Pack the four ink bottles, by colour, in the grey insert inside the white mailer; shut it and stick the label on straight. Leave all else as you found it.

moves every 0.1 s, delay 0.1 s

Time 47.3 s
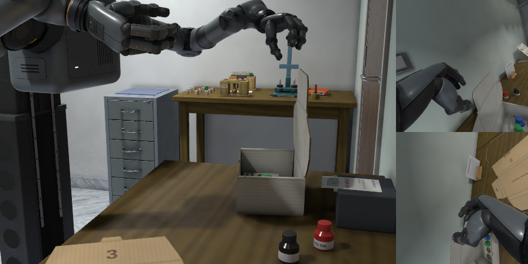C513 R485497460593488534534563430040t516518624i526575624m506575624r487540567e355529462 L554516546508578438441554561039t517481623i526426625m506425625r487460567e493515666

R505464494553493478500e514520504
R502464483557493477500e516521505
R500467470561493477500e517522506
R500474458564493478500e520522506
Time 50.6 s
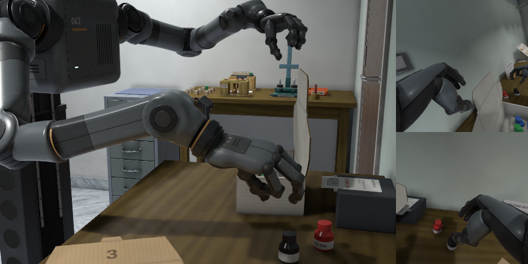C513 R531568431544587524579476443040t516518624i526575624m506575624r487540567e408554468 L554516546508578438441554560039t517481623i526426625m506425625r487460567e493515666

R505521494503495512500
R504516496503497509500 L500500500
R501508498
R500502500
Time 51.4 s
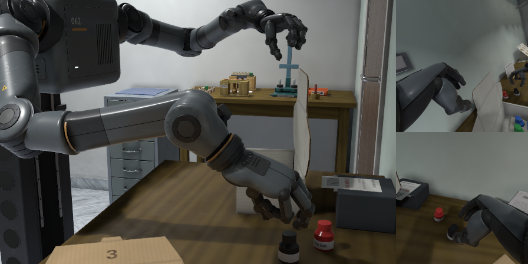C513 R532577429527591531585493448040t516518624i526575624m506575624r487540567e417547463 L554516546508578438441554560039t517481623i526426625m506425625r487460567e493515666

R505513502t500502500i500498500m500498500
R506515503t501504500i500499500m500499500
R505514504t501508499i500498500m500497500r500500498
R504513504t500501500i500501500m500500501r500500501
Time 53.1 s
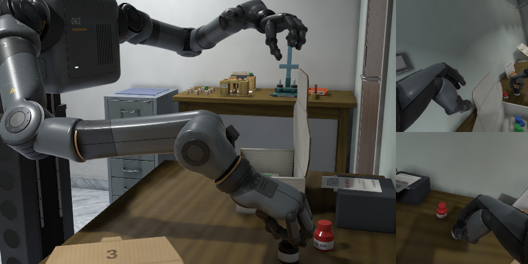C513 R536586432527591531585493448019t517527624i525564625m506562625r487540567e420548466 L554516546508578438441554561039t517481623i526426625m506425625r487460567e493515666

Rt501512497i500497499m500495498r500500497
Rt501516496i500494498m500493497
Rr500500497
Rt501514496i499492498m500492497r500500497
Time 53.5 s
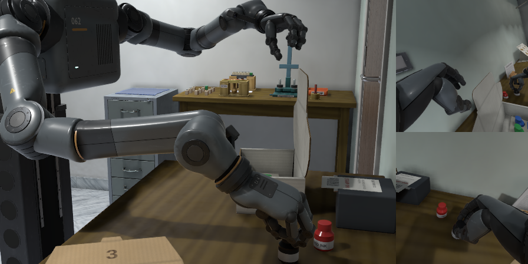C513 R536586432527591531585493448017t517529623i525563624m506561624r487540564e420548466 L554516546508578438441554561039t517481623i526426625m506425625r487460567e493515666

Rr500500497
Rr500500497
R500498500r500500497
R500489500
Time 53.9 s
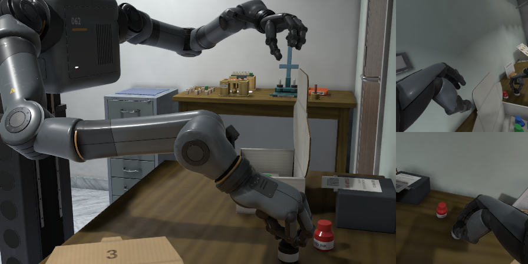C513 R536586432527591531585493448017t517529623i525563625m506561624r487540560e420548466 L554516546508578438441554561039t517481623i526426625m506425625r487460567e493515666

R500478501t501515496r500501498
R498470508500499500500
R496467517500498500500
R494469530500497500500r500501499
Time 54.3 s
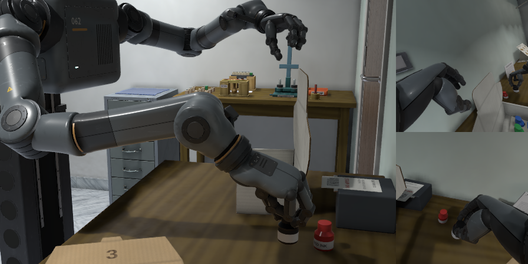C513 R535576434526591531586493449017t517529623i525563625m506561625r487541558e419547465 L554516546508578438441554561039t517481623i526426625m506425625r487460567e493515666

R492472541501496501500
R491474546501495501500
R491474546500495500500
R491476546500495500500
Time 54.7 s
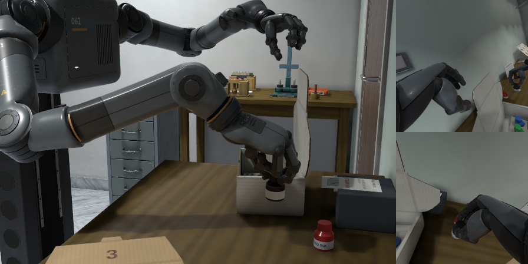C513 R532564452524591533588493454017t517529623i525563625m506561625r487542557e415549465 L554516546508578438441554561039t517481623i526426625m506425625r487460567e493515666

R492477548501494500500
R494481550501494501500
R497485551501494501500
R500491552500493500500
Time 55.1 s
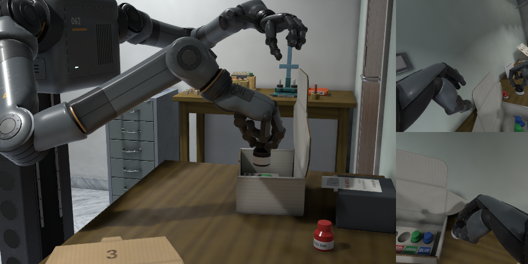C513 R529555473521591535592493461017t517529623i525563625m506561625r487542557e414552467 L554516546508578438441554561039t517481623i526426625m506425625r487460567e493515666

R502497552500492500500
R505504552500492500500
R507511551501493500500
R510517549501493500500
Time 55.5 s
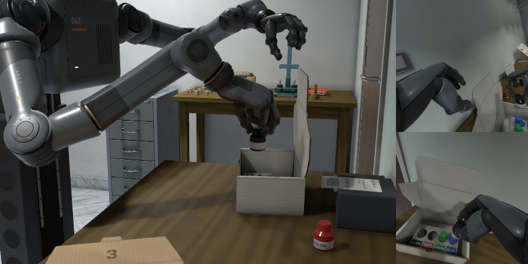C513 R531554496518591537596493471017t517529623i525563625m506561625r487542557e419554472 L554516546508578438441554561039t517481623i526426625m506425625r487460567e493515666

R512520547500492500500
R512522546500492500500
R511522544501493500500
R509524534500495499500
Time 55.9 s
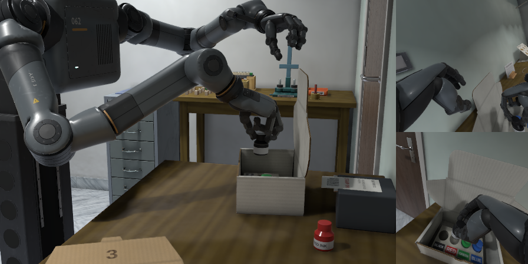C513 R537564517513591539598494482016t517529623i525563625m506561625r487542557e425556479 L554516546508578438441554561039t517481623i526426625m506425625r487460567e493515666

R507526523500496499500e503503508
R504526511
R502523503
R500514499
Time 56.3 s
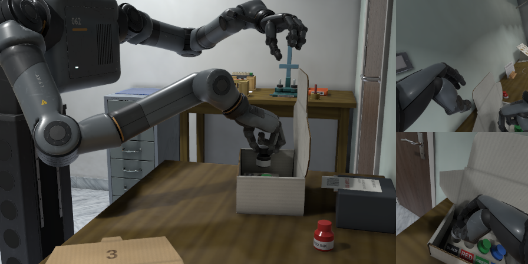C513 R540575525511591539599493487016t517529623i525563625m506561625r487542557e427558483 L554516546508578438441554560039t517481623i526426625m506425625r487460567e493515666

R500504499
hold
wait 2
R500502499
R500504499
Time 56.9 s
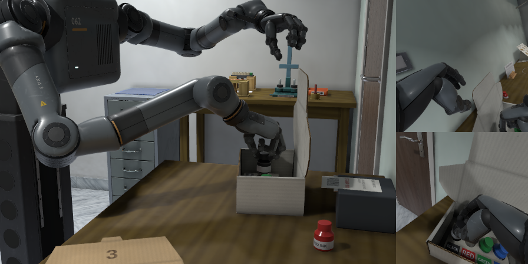C513 R540577525512591540599493487016t517529623i525563625m506561625r487542557e426558484 L554516546508578438441554561039t517481623i526426625m506425625r487460567e493515666

R501506499
R501506499t503515496r500501499
R500505499
R500505500
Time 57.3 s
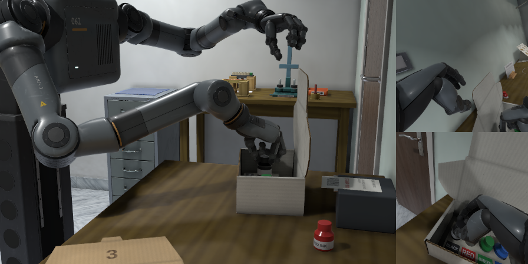C513 R540579525512591539599493487016t517529623i525563625m506561625r486542557e426559484 L554516546508578438441554561039t517481623i526426625m506425625r487460567e493515666

R500505500
R500505500
R500505500
R500506500
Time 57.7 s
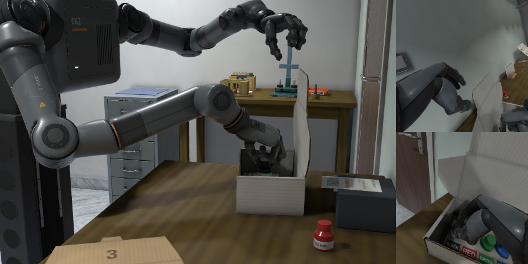C513 R540582525512591539599493487016t518529623i525563625m506561624r486543556e425559485 L554516546508578438441554561039t517481623i526426625m506425625r487460567e493515666

R500505500
R499505500
R499504500t500515496m500494498
hold
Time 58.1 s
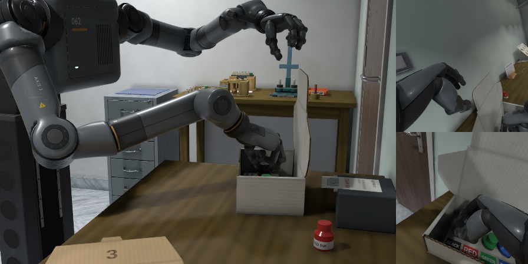C513 R540584525512591539599493487016t518529623i525563625m506561624r486543556e425560485 L554516546508578438441554561039t517481623i526426625m506425625r487460567e493515666

hold
Rt501510497i500494498m500495498
R501502500t501503499i500498499m500498499
Rt500499500i500501500m500501500
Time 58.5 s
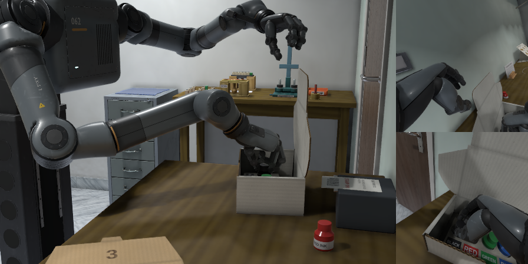C513 R540584525512591539599493487017t517529623i525563625m506561625r486543556e424560485 L554516546508578438441554560039t517481623i526426625m506425625r487460567e493515666

R500501500t500499500i500502500m500502500
Rt500499500i500502500m500502500
R500498500t500498500i500503500m500503500
R500490500t500495500i500505500m500507500r500499502
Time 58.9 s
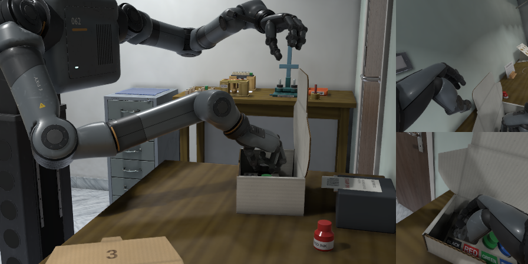C513 R540585525512591539599493487021t518527623i525565625m506563625r486543556e425560485 L554516546508578438441554560039t517481623i526426625m506425625r487460567e493515666

R499480500t500496500r500498506
R495470500t499499500r500497506
R491464496500501500500t499500500m500502500r500498506
R490468480500503499500i500501500r500500505
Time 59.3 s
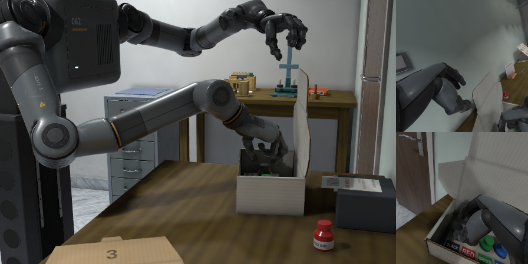C513 R539577525512591540599493487030t517523623i526570625m506569625r487541561e425559484 L554516546508578438441554560039t517481623i526426625m506425625r487460567e493515666

R492477463500505498500t500499500i500501500m500502500
R494487452500507497500i500501500r500500502
R495494448500508496500t500498500i500502500
R496497448500508496500m500501500
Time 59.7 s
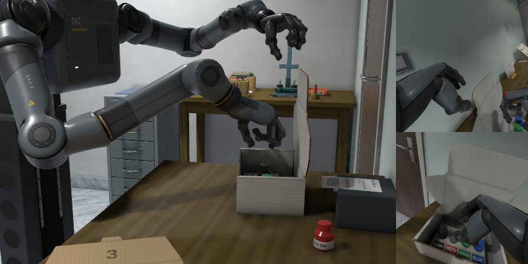C513 R536566511517591538597490480032t517523623i526571625m506571625r487540566e421557478 L554516546508578438441554560039t517481623i526426625m506425625r487460567e493515666

R496497448500508497500m500501500
R496497448500509497500t500499500m500501500
R496497447500509496500t500498500i500501500m500502500
R497497447500508496500
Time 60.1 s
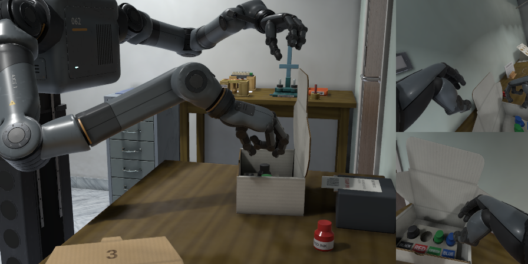C513 R534565487527589535593485467035t517521623i526572625m506572625r487540566e413557473 L554516546508578438441554560039t517481623i526426625m506425625r487460567e493515666

R499498447500508497500i500502500
R502501447500508498500
R507504449500508499500t500499500m500501500
R515509452500507502500
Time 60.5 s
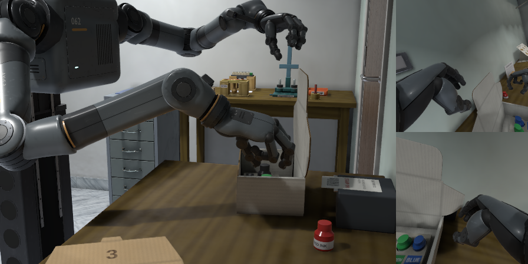C513 R533564464535588532588481456038t517520623i526574625m506574625r487540566e409555469 L554516546508578438441554560039t517481623i526426625m506425625r487460567e493515666

R523514456500505504500
R531520466501503506500
R535523475501502507500
R531520483500502507500
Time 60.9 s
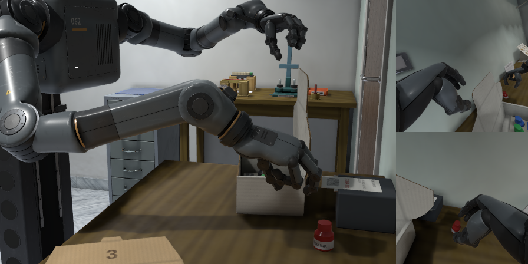C513 R542570445533589531585486450039t516519623i526575625m506575625r487540566e420548466 L554516546508578438441554561039t517481623i526426625m506425625r487460567e493515666

R522514490500501505500
R511507496
R503502499
hold
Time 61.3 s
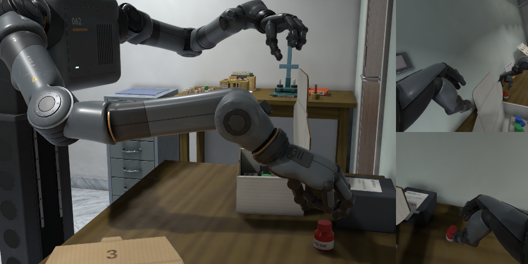C513 R551577439526591532586493449039t516519623i526575625m506575625r487540566e433542467 L554516547508578438441554560039t517481623i526426625m506425625r487460567e493515666

hold
R502507504t500501500i500499500m500499500
R503514506t501500500i500499500
R504516506t501505500i500498500m500498500
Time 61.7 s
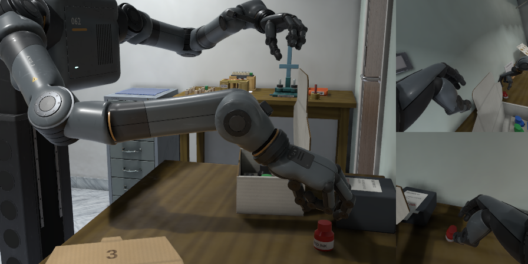C513 R552578440527591531585493448039t516519623i526574625m506575625r487540566e433542468 L554516546508578438441554561039t517481623i526426625m506425625r487460567e493515666

R503515505t500502500i500498500m500498500
R504513505t500502500
R503512504t500507499i500496499m500495499r500500498
R502506503t500502500i500499500m500499500r500501500
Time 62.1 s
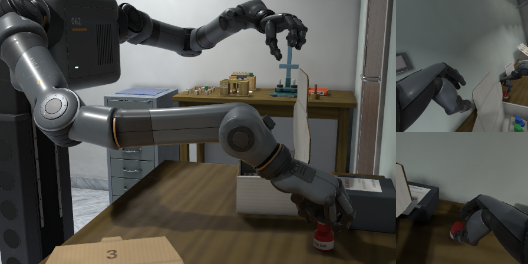C513 R553585442526591532585493448034t517522623i526572625m506572625r487540566e435543470 L554516546508578438441554561039t517481623i526426625m506425625r487460567e493515666

R500502501t500499500r500500501
hold
Rt500501500i500498500m500497500
Rt500503500i500495500m500495500
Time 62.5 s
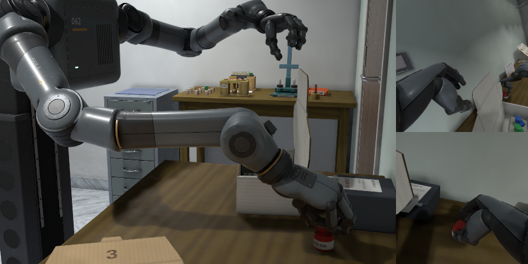C513 R554586443527591531585493448031t517523623i526571625m506571625r487540567e435543471 L554516546508578438441554561039t517481623i526426625m506425625r487460567e493515666

Rt500504500m500495500
Rt500503500i500495500m500495500
Rt500503500i500495500m500495500
Rt500503500i500495500m500495500
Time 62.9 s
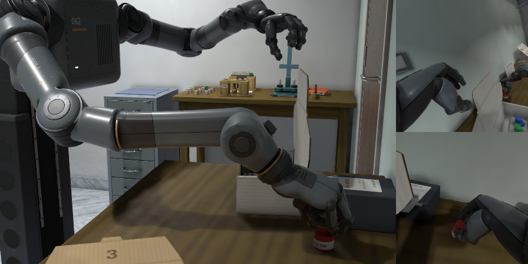C513 R554586443527591531585493448022t517527623i525566625m506565625r487540567e435543471 L554516546508578438441554561039t517481623i526426625m506425625r487460567e493515666

Rt500498500i500499500m500495500
Rt500502499i500498499m500499499
Rt501509498i500496499m500497498r500500498
Rt501513497i500495498r500500497
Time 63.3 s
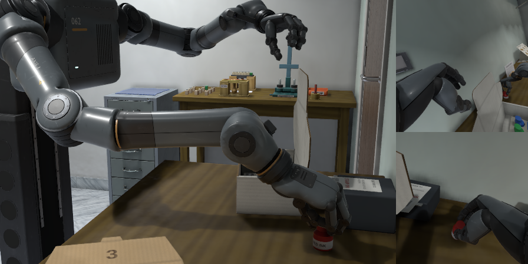C513 R554586443527591531585493448020t517526623i525563625m506561625r487540567e435543471 L554516546508578438441554561039t517481623i526426625m506425625r487460567e493515666

Rt501511498i500495499r500500497
Rm500495499r500500497
Ri500494499m500495498r500500497
Rt501510498r500500497
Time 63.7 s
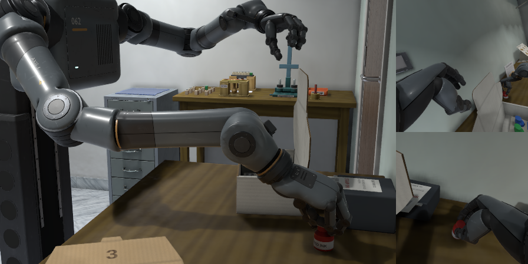C513 R554586443527591531585493448017t517529623i525563625m506562625r487540563e435543471 L554516546508578438441554561039t517481623i526426625m506425625r487460567e493515666

Rt501511497r500500497
R500498500m500495498r500500497
R500489500t501512497i499493498
R499479501r500501498
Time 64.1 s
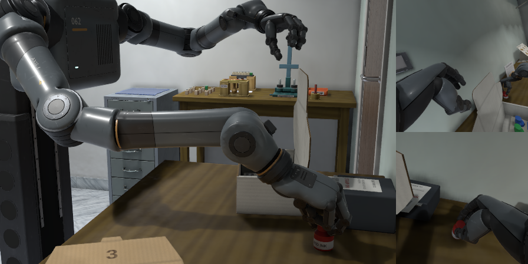C513 R554586443527591531585493448017t517529623i525563625m506561624r487540559e435543471 L554516546508578438441554561039t517481623i526426625m506425625r487460567e493515666

R496470504e493496491
R491465508500499501500t501512497r500501499
R484463517500498501500t501513496i499492497m500494497r500501499
R478463523500497500500t501514496r500501499
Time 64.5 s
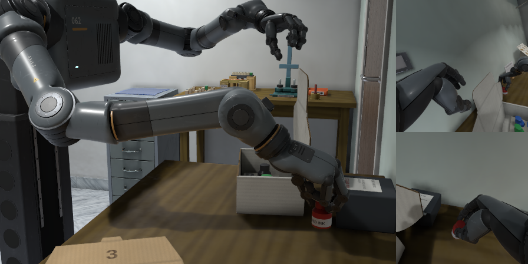C513 R552574444526591531586493449017t517529623i525563625m506561624r487541557e432542468 L554516546508578438441554561039t517481623i526426625m506425625r487460567e493515666

R474464526500496500500r500501499
R473464527501496500500m500494498
R473464528501496500500
R474464528501496501500
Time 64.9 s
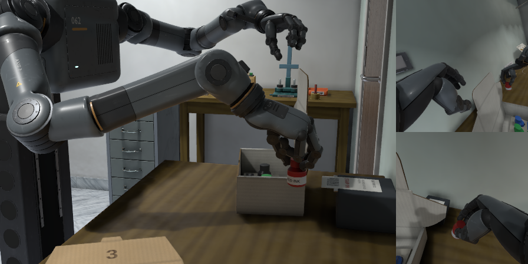C513 R542558455525591532588492452016t517529623i525562624m506561624r486542556e423545465 L554516546508578438441554561039t517481623i526426625m506425625r487460567e493515666

R475465529500495501500
R475468532500495500500
R477472537501494500500
R480477542501493501500
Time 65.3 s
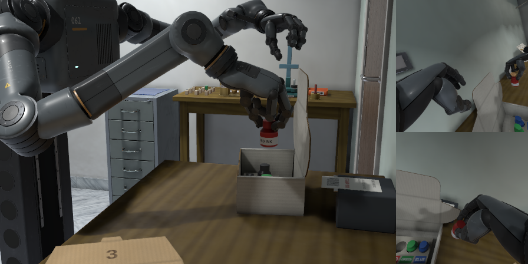C513 R531543468524591533590492458017t516529623i525562624m506561624r486543556e418546463 L554516546508578438441554561039t517481623i526426625m506425625r487460567e493515666

R485485546500493501500
R490494550500492501500
R496505550501492500500
R501513549501492500500
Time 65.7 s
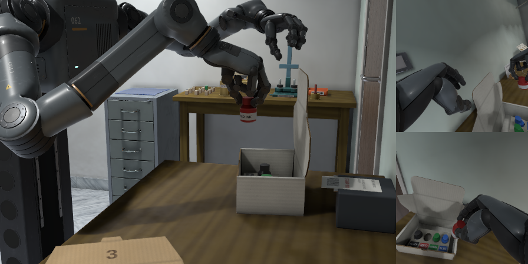C513 R524536489519591536594493467016t516529623i525562624m506561624r486543556e419547464 L554516546508578438441554561039t517481623i526426625m506425625r487460567e493515666

R505521546501492500500
R509526543500492500500
R515533533500493500500
R519539523500494500500t503514496
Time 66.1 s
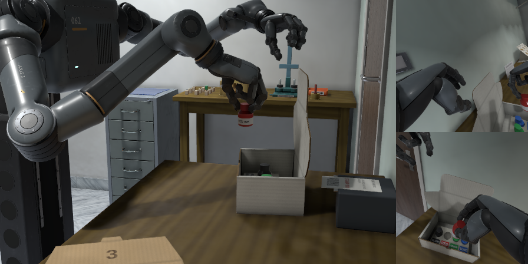C513 R526545509515591538597493479016t516529623i525562624m506561624r486543556e422551470 L554516546508578438441554561039t517481623i526426625m506425625r487460567e493515666

R522543511501495500500
R522543502501497500500
R518540498
R512535498500499499500
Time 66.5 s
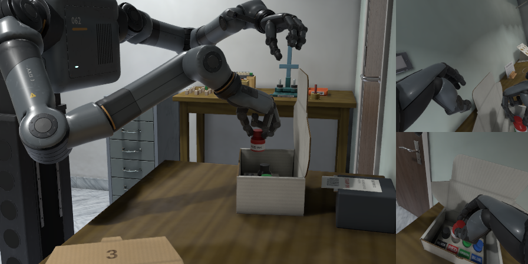C513 R535563515511591539599494486016t517529623i525562624m506561624r486543556e425553475 L554516546508578438441554560039t517481623i526426625m506425625r487460567e493515666

R506529498
R502523499
R501513499
hold
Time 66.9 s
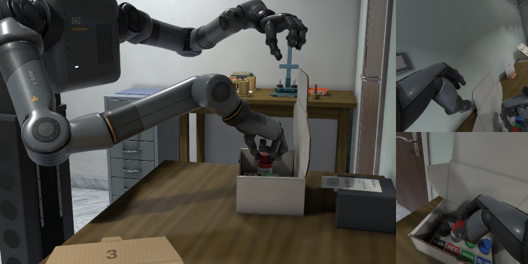C513 R539576515511591540599493488016t518529623i525563624m506561624r486543556e424555477 L554516546508578438441554561039t517481623i526426625m506425625r487460567e493515666

R500500500
hold
hold
R500502499
R500504498
